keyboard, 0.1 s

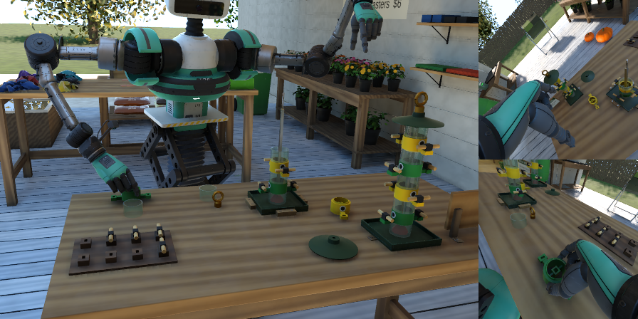R -321 505 1224, 31 90 31, 71 0 -70, 35, tips 15 12 124, 15 80 125, 7 44 71, -10 40 63, -21 39 57. L 368 66 1342, 0 100 0, -7 0 100, 72, tips 15 12 123, 15 -106 124, 6 -43 74, -10 -40 66, -21 -39 60. Base. Camera 546, 1 31 95, 100 -3 0

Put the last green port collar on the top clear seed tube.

R> d13 r17 s7 x15 L> x1
